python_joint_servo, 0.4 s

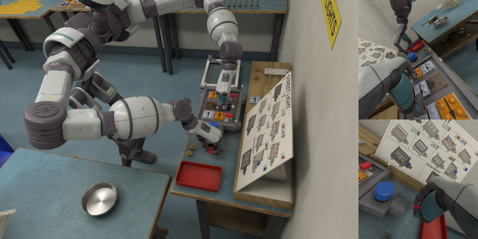R joints 136 58 -121 113 -126 51 -111, 752 -265 875, -1 -1 -100, 100 4 -1, 8, tips 22 44 153, 33 72 155, 9 72 154. L joints 127 39 -109 99 113 -41 -34, 720 20 884, 1 -1 -100, -15 99 -1, 30, tips 24 -23 134, 25 -93 136, 8 -54 93. Torso joints 393. Base. Camera 995 -907 1769, -35 61 -71, 91 39 -12
right.servo_j([2.365, 1.004, -2.116, 1.967, -2.202, 0.890, -1.934])
right.gripper.move(0.008)
right.move_thumb(0.022, 0.044, 0.153)
right.move_index(0.033, 0.072, 0.155)
right.move_middle(0.009, 0.072, 0.154)
left.servo_j([2.211, 0.678, -1.907, 1.730, 1.972, -0.709, -0.596])
left.gripper.move(0.030)
left.move_thumb(0.024, -0.023, 0.134)
left.move_index(0.025, -0.093, 0.136)
left.move_middle(0.008, -0.054, 0.093)
torso.move(0.393)
base.move(0.000, 0.000, 0.000)

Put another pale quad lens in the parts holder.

right.servo_j([2.359, 1.001, -2.118, 1.963, -2.205, 0.886, -1.932])
right.gripper.move(0.000)
right.move_thumb(0.027, 0.070, 0.143)
right.move_index(0.031, 0.056, 0.149)
right.move_middle(0.008, 0.061, 0.149)
left.servo_j([2.194, 0.677, -1.901, 1.723, 1.969, -0.706, -0.605])
left.move_index(0.025, -0.092, 0.136)
left.move_middle(0.008, -0.054, 0.092)
torso.move(0.396)
